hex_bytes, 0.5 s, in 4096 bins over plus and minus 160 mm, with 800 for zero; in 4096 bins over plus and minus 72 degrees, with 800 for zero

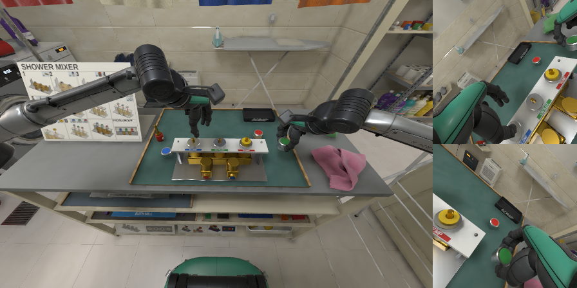R 225 350 326, 0 100 0, -3 0 100, 28, tips 15 24 124, 24 68 125, 5 67 125, -10 43 56, -22 42 51. L -47 290 335, 0 100 0, -38 0 -92, 44, tips 15 -18 125, 23 -76 126, 6 -77 125, -10 -40 66, -21 -39 59. Base. Head 1 39. Camera 450, 0 74 68, 100 0 0

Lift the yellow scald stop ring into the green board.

666804A8080380D8B2DCB800800800800800800800800800800800800800800800CEB66A7AD7FF80491B8AD800800800800800800800800800800800800800800800800800800800800
